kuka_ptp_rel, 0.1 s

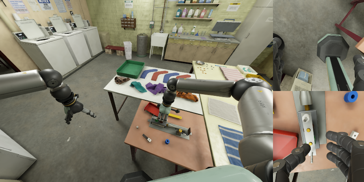R joints 87 50 -107 102 -72 -2 -10, 485 -274 1015, -5 4 -100, -87 48 7, 29, tips 0 -24 145, 23 22 147, 0 23 147, -23 22 147. L joints 111 50 -118 110 -75 8 -122, 499 284 1132, 0 0 -100, 0 -100 0, 126, tips 0 76 145, 23 -74 147, 0 -74 147, -23 -74 147. Torso joints 925. Base. Camera 138 -14 1657, 72 -12 -69, -16 -99 0

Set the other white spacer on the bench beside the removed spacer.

R: PTP_REL {A1 0.13, A2 1.42, A3 -0.64, A4 -0.47, A5 0.49, A6 0.15, A7 -1.90}
R: GRIP(29.3)
L: PTP_REL {A1 -0.10, A2 -0.05, A3 -0.01, A4 -0.02, A5 0.06, A6 -0.08, A7 0.04}
SET_torso({t1 0.8})
